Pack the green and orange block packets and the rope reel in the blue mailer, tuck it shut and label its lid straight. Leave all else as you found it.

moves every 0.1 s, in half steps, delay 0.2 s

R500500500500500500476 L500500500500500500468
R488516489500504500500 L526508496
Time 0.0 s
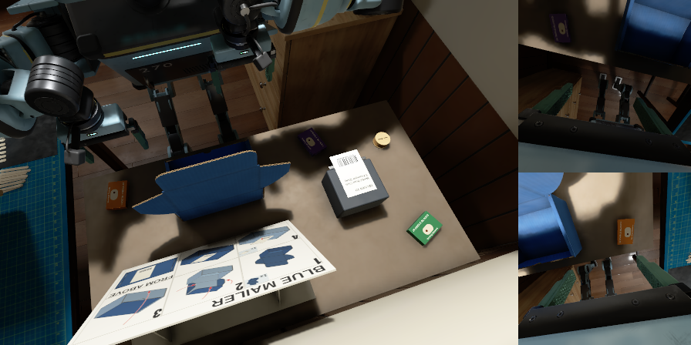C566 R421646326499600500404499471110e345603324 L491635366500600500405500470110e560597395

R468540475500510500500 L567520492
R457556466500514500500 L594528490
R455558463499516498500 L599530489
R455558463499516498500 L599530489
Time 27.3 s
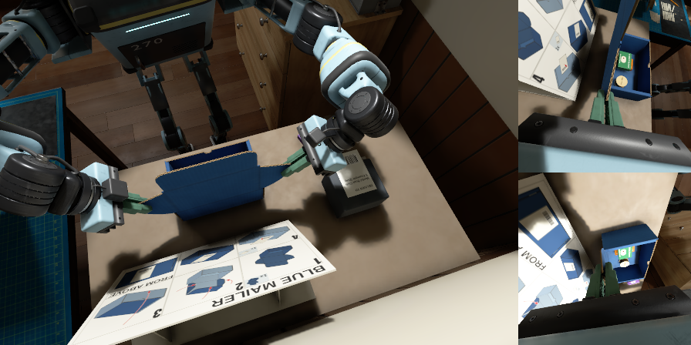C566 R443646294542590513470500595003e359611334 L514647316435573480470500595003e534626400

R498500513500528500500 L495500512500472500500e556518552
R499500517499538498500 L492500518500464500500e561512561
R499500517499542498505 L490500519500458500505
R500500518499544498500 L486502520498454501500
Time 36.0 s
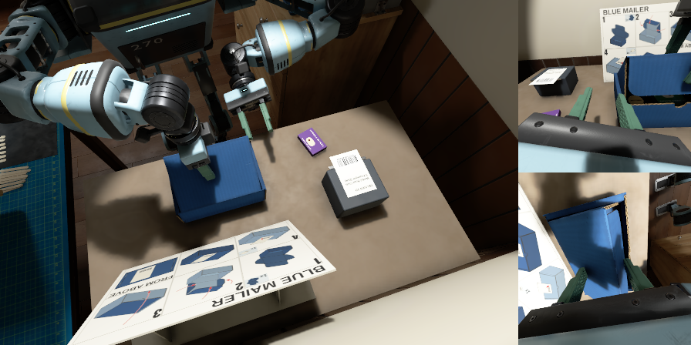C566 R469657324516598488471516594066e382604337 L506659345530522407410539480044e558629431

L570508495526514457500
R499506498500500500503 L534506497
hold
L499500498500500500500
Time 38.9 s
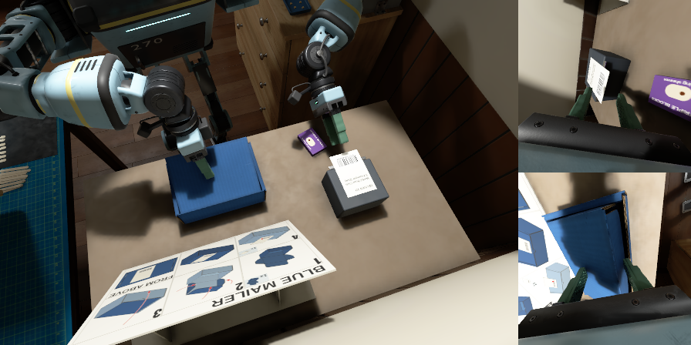C566 R468660325520596479472526592066e381604337 L552663342534544417487590542044e564619454

R498510513525500508529 L513502460500500500460
R494518524512500505500 L507498478500500500460
R491526532504500502500 L502500493500500500460
R492534525499500498500 L500500500500500500473
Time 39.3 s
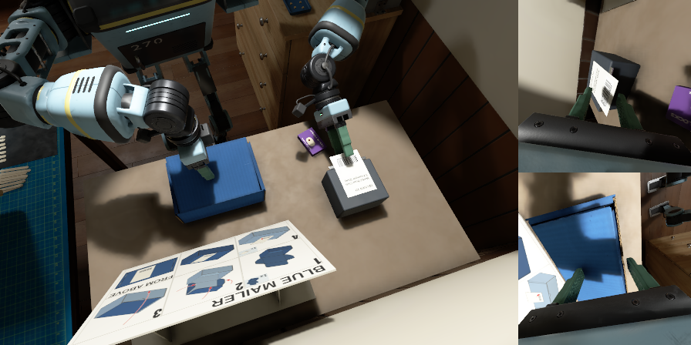C566 R468660328512599502471501596092e384608336 L555663332534544417487590542035e562618447

R496534511496500498500 L500500500
R498522504
R500510503500500500500
hold
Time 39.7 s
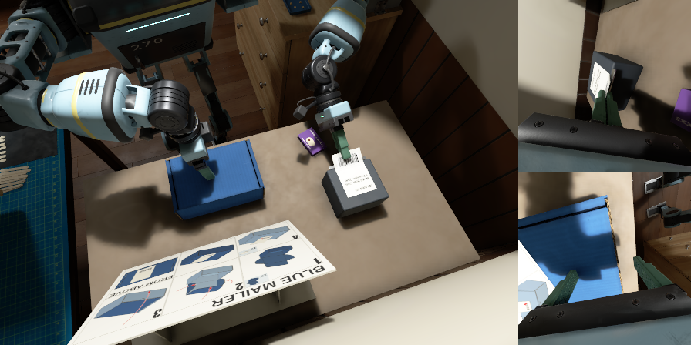C566 R466666332513599500471504596100e382609335 L555663332534544417487590542000e562618447

hold
R500510503
R500514503
hold
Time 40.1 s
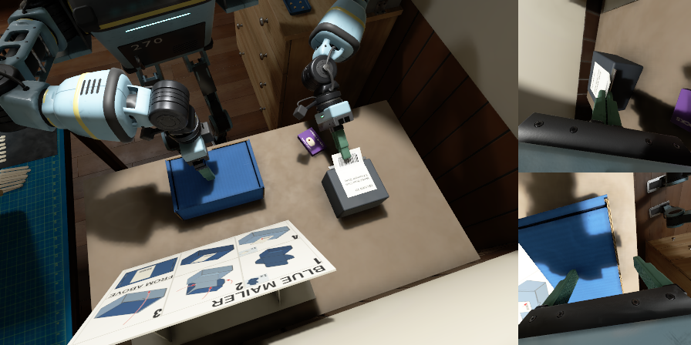C566 R466666332513599499471505596100e382609335 L555663332534544417487590542000e562618447

R500514503
hold
hold
R496474493504498499500 L496470511
R490440479500498494460 L491440521
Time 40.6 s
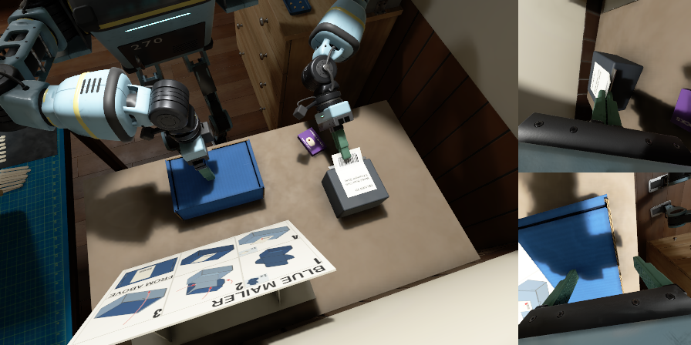C566 R466666332514599498471506596100e382609335 L555663332534544417487590542000e562618447

R481428453494498484460 L480428523
R471440430489498478460 L461436516
R468450414486496475460e431494496 L432460498
R471452414485496473460 L406482480
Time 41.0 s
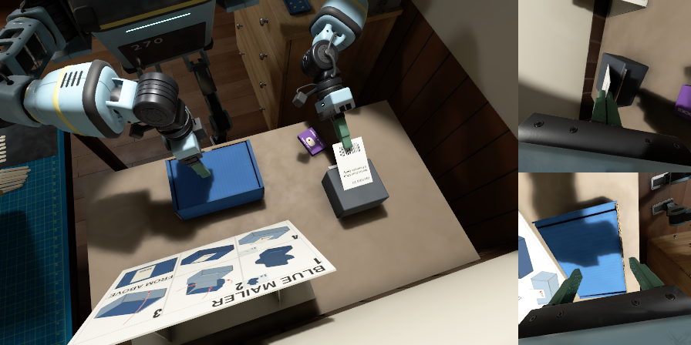C566 R464655325521598495471511595071e373606335 L552651336534544417487590542000e562614451

R471452414485496473460 L394492475
R472454421485498476472 L391494475
R482472452490498485500 L394494475503502500500
R494492484 L395496477
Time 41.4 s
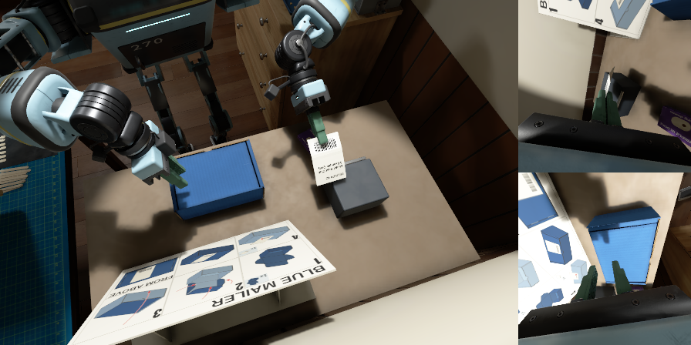C566 R457645306540591486472527592013e360607335 L532647333534544417487590542000e557609437

L394496478e447472417
L394496478
L392494479
L392498482e430482425
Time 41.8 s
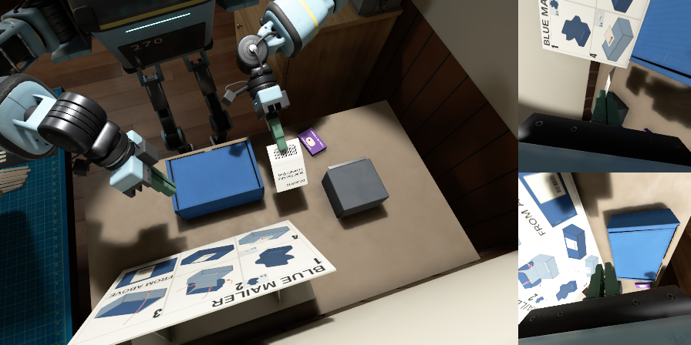C566 R456642302544588483472531591004e359608334 L508646327533545417487589543000e546604419

L392498485501500502500
L392498488
L390500489502502499500
L399502490502502499500e419492449
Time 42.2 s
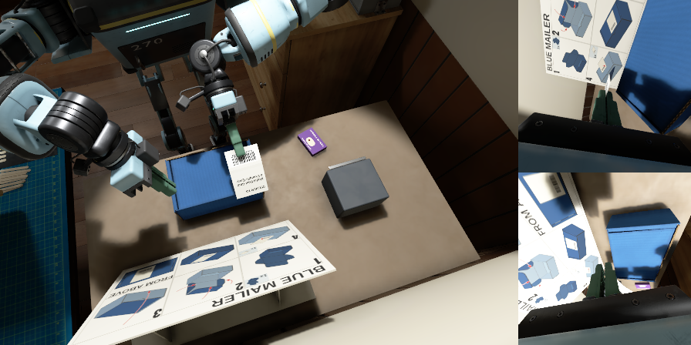C566 R455642302544588483472531591004e359608335 L485645324533546417486589544000e530601403

L437502494e448494471
hold
L501500502
hold
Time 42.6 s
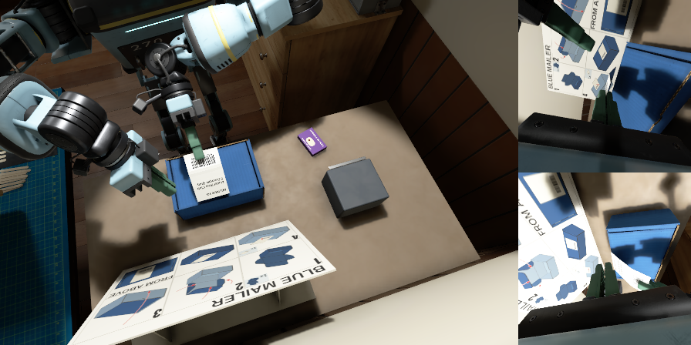C566 R455642302544588483472531591004e359608334 L467645322533546417487589545000e518601396

L498502501
L494512505
L492526512500502500500
R500500500 L493536519
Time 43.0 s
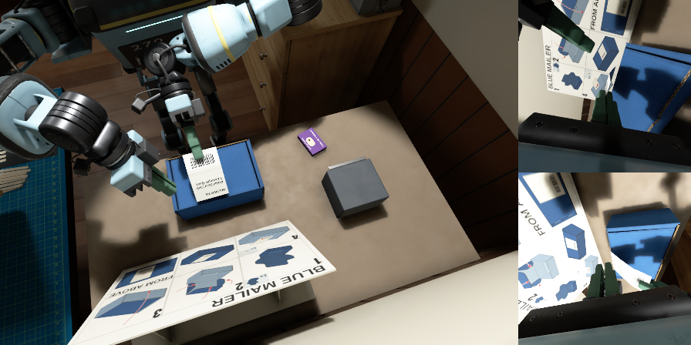C566 R455642302544588483472531591004e359608334 L467646322532546417487589544000e518601395

R504504502 L494540524
R530520514498504507500 L494538521
R561540524496508517500 L496534514
R573552530494508521500 L499532511
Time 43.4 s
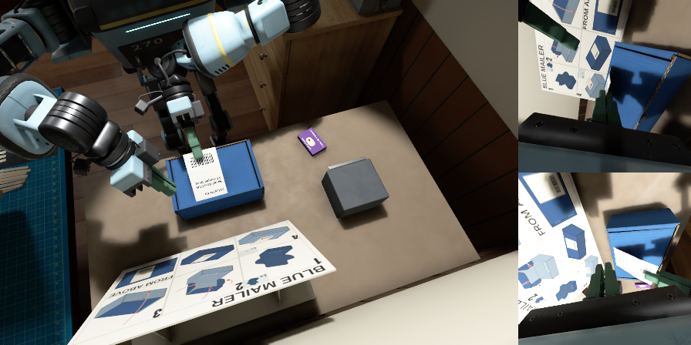C566 R456643302543588483473531591004e361608334 L466653327532546417488589545000e518605394

R566558528493508519500 L501528507e495510494
R543568519495506512500 L497516503
R519572507
R506560500e507518496
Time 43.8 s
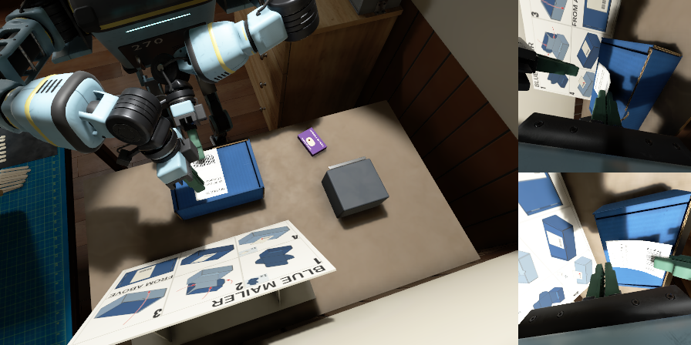C566 R471655308529593477473531591004e379608335 L465659329532546417488589544000e517608392

R503538500e503512497 L500500500
R501516502
hold
hold
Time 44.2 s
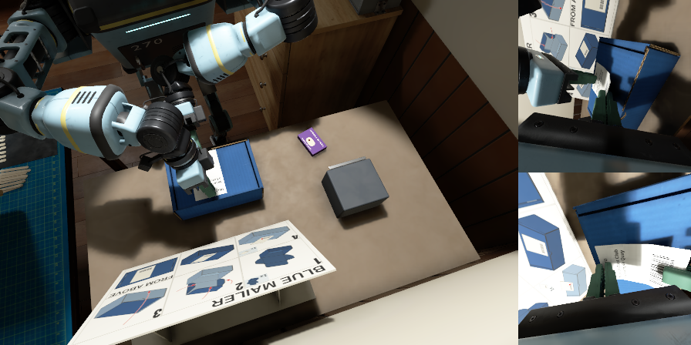C566 R472664309529593476474532591004e380611335 L465660329532546417488589544000e517608392

L501500502500500500514
hold
hold
hold
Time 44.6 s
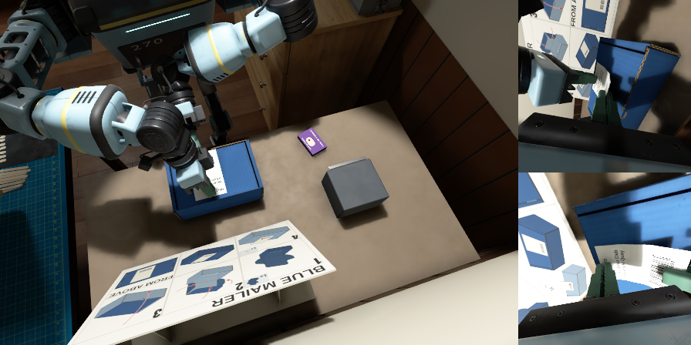C566 R472664309529593476474532591004e380611335 L465660329532546417488589544012e517608392

L498494510
R500510500 L492480533
L512470548500500500516
L552466548e555470542
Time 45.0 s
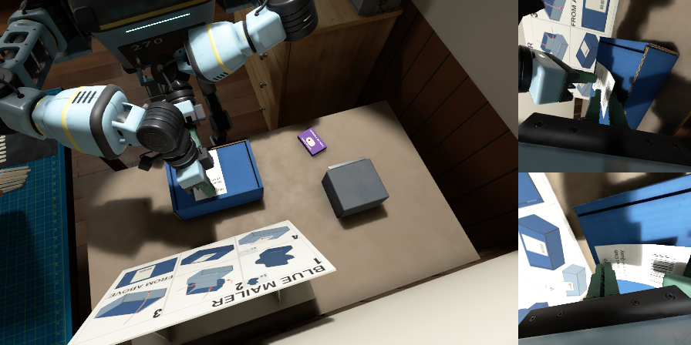C566 R472664309529593476474532591004e380611335 L464659331532546417488589544014e517607393

R501502502 L583466542e579470564
R501486502 L592468537e587476576
R494478521 L594470527508500503500e589486587
R483484554 L595472516521500506500e581488594
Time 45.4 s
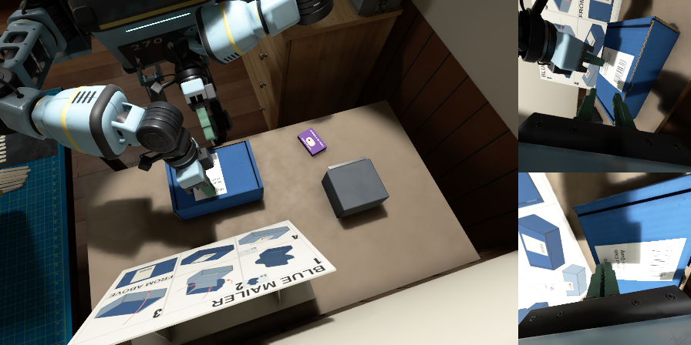C566 R472664309529593476474531591004e380610335 L477651341531546417488589544030e533601405

R481504561 L599476507529498506500e571490595
R491524532 L598476500532498509500
R497530505 L577482497526500509500
R500516497 L534492497
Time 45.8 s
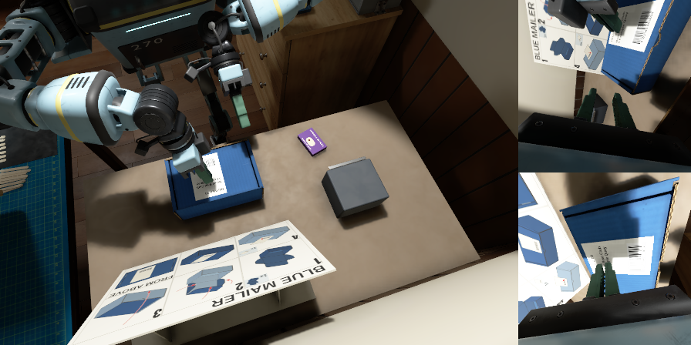C566 R469663318529593476474532591004e376608335 L498645344529560425484580558030e548599425

R500500500 L506498498
R500484500
R494476518
R485484553
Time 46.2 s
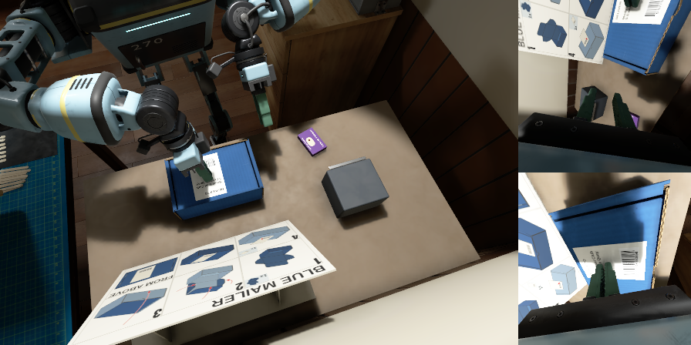C566 R469664319529593476474531591004e376608335 L505644344527567431482574564030e550600429

R482504558
R492524531
R498530507
hold
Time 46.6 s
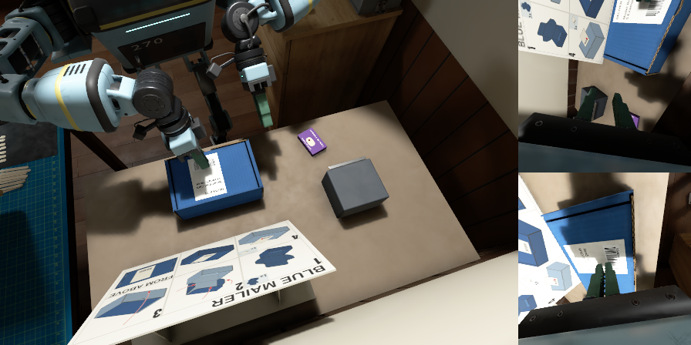C566 R466663328529593476474532591004e373607335 L505644344527567431482574564030e550600429

R496486498
R488452495e488472508
R468432488500500500536
R440440483
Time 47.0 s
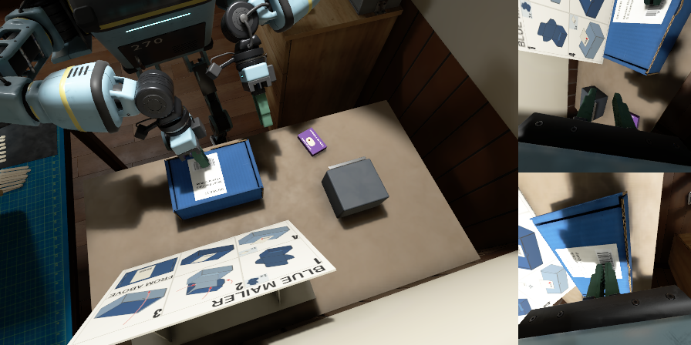C566 R466663328529593477474531591004e372605335 L505644344527567431482574564030e550600429

R424456479
R418460475 L500500500
R419462477
R419462477e424494516
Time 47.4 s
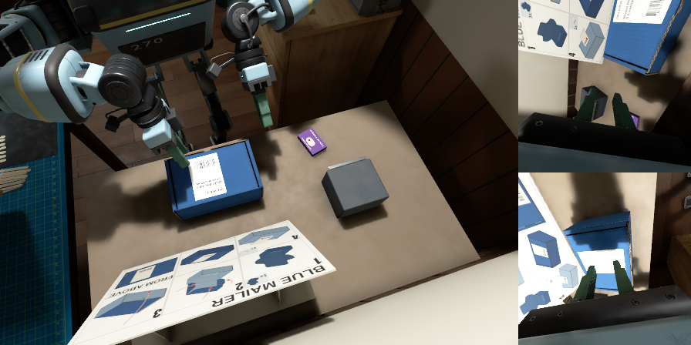C566 R452650324529593477474531591040e357602337 L505644344527567431482574564030e550600429

R439472481e446494514
R471486491
R493498498
hold
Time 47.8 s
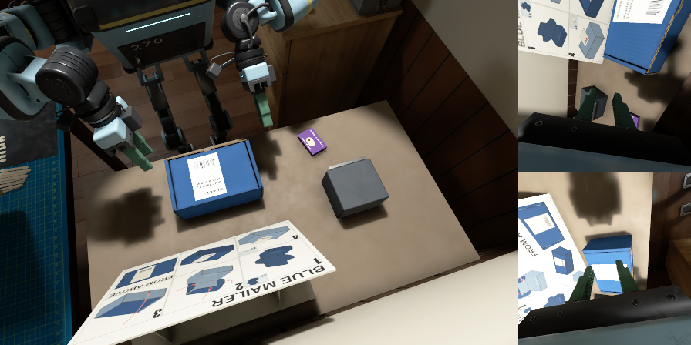C566 R438643319529593477474531591040e345601339 L505644344527567431482574564030e550600429

hold
hold
hold
hold
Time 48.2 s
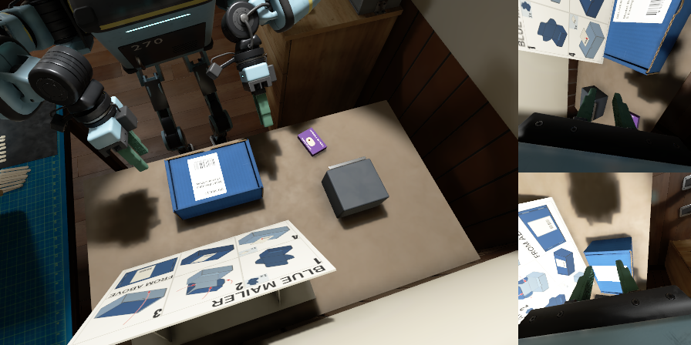C566 R437643319529593477474531591040e345601339 L505644344527567431482574564030e550600429

hold
hold
hold
hold
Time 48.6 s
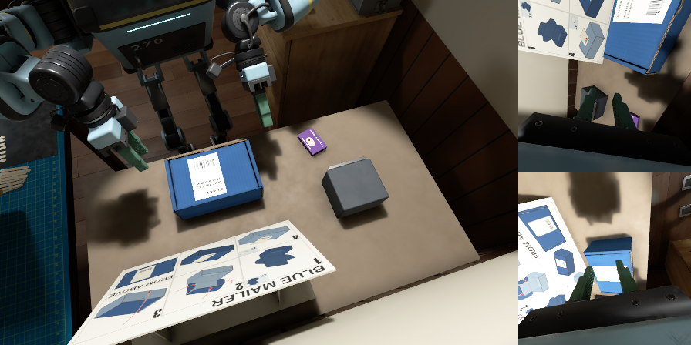C566 R437643319529593477474531591040e345601339 L505644344527567431482574564030e550600429

hold
hold
hold
hold
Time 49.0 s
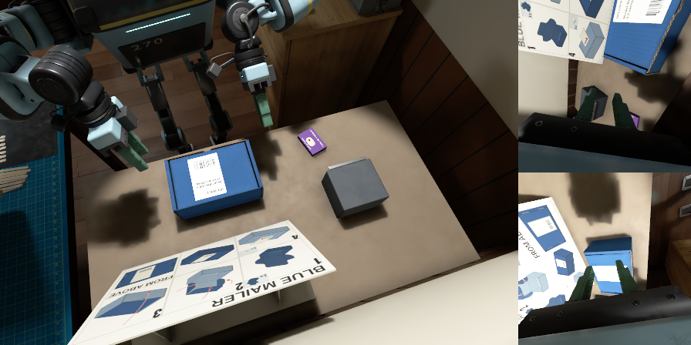C566 R437643319529593477474531591040e345601339 L505644344527567431482574564030e550600429

done
